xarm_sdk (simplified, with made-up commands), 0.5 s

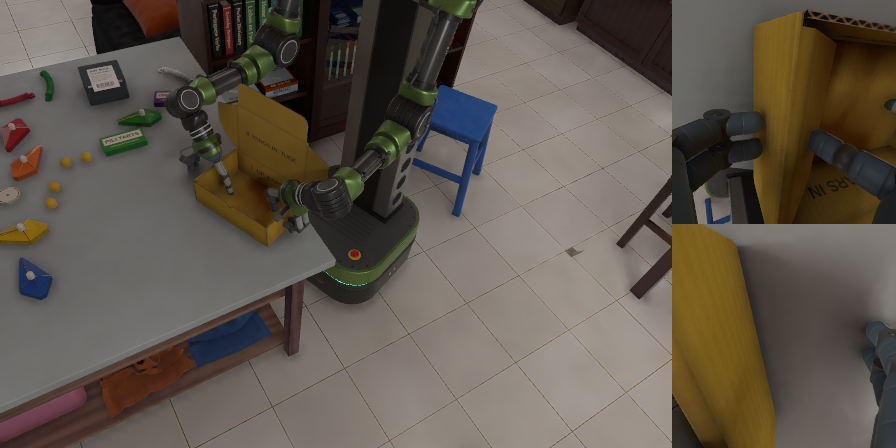R 544 -156 765, 0 1 -100, 1 -100 -1, 126, tips 0 -75 146, 12 74 146, -12 74 147. L 538 103 795, 2 -37 -93, 4 -93 37, 32, tips 0 26 130, 12 -23 131, -12 -23 131. Base. Camera 1216 702 1886, -54 -34 -77, -62 78 9
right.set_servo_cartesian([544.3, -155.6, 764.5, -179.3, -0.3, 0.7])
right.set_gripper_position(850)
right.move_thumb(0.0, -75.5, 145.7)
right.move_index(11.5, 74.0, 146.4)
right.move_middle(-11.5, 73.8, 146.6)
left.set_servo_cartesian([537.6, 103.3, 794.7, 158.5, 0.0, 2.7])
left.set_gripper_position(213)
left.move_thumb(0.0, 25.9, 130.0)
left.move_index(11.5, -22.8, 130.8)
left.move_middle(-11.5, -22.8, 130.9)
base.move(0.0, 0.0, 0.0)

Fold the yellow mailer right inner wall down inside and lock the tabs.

right.set_servo_cartesian([542.0, -156.5, 752.2, -180.9, 0.2, 0.4])
right.set_gripper_position(791)
right.move_thumb(0.0, -69.5, 147.5)
right.move_index(11.5, 72.6, 146.9)
right.move_middle(-11.5, 72.2, 147.4)
left.set_servo_cartesian([542.6, 105.5, 779.6, 173.1, 0.0, 3.2])
left.set_gripper_position(169)
left.move_thumb(0.0, 23.1, 129.7)
left.move_index(11.5, -17.8, 130.8)
left.move_middle(-11.5, -17.9, 130.9)
base.move(0.0, 0.1, 0.0)
